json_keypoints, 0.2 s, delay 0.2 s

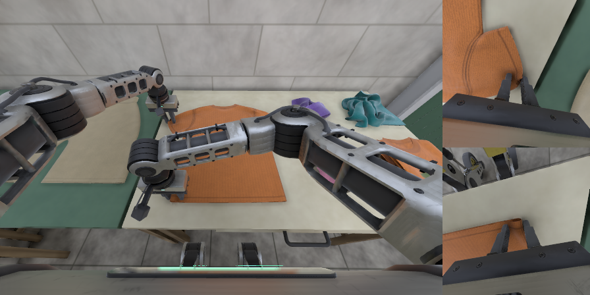R 277 142 794, 1 -1 -100, 1 100 -1, 30. L 620 230 795, 11 -1 -99, 1 100 0, 20. Base. Head 0 52. Camera 114 0 1242, 62 0 -79, 0 -100 0
{"right": {"points": [276.7, 143.4, 914.1, 277.2, 117.3, 794.3, 277.8, 167.3, 793.9]}, "left": {"points": [605.9, 230.2, 914.1, 619.8, 249.7, 794.8, 619.6, 209.3, 795.0]}, "base": [0.0, 0.0, 0.000], "head": [0.001, 0.907]}

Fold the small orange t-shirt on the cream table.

{"right": {"points": [277.3, 143.3, 911.2, 277.5, 118.1, 791.3, 278.1, 167.8, 791.1]}, "left": {"points": [605.2, 231.6, 910.1, 618.8, 256.2, 790.9, 618.5, 206.8, 790.9]}, "base": [0.0, 0.1, 0.000]}
